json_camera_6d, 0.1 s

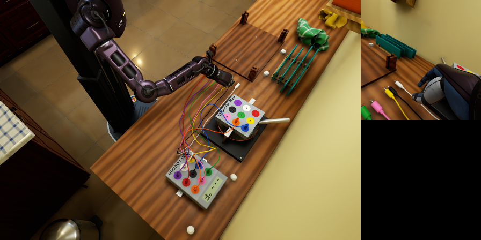R 226 -194 1035, 28 15 95, 89 31 -32, 8, tips 12 24 105, 13 54 105, 5 36 62, -8 34 55, -18 33 50. Base. Camera 942, -2 -46 -89
{"arm": {"position": [0.226, -0.194, 1.035], "rotation": [0.346, -0.937, 0.045, 0.895, 0.314, -0.317], "gripper": 0.008, "thumb": [0.012, 0.024, 0.105], "index": [0.013, 0.054, 0.105], "middle": [0.005, 0.036, 0.062], "ring": [-0.008, 0.034, 0.055], "little": [-0.018, 0.033, 0.050]}, "base": [0.000, 0.000, 0.000]}

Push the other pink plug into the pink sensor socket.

{"arm": {"position": [0.217, -0.206, 1.063], "rotation": [0.391, -0.914, -0.113, 0.860, 0.406, -0.308], "gripper": 0.009, "thumb": [0.012, 0.024, 0.104], "index": [0.013, 0.054, 0.105], "middle": [0.005, 0.036, 0.062], "ring": [-0.008, 0.034, 0.055], "little": [-0.018, 0.033, 0.050]}, "base": [0.000, 0.000, 0.000]}
